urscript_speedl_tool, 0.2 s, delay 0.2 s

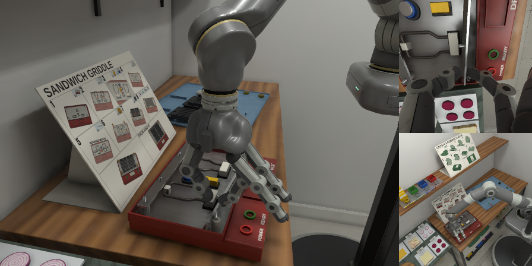R 43 349 481, 3 100 -1, 93 -3 -38, 10, tips 0 -20 175, 30 121 160, 0 14 177, -30 124 158. Base. Camera 1301, 1 42 91, 100 -3 0

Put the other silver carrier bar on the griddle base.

speedl(in_tool([0.002, -0.004, 0.039, 0.00, 0.00, 0.00]), a=5)
rq_move(234)
set_thumb([0.000, 0.005, 0.000])
set_index([0.000, 0.006, -0.002])
set_middle([0.000, 0.000, 0.000])
set_ring([0.000, 0.007, -0.006])
set_base([0.000, 0.000, 0.00])
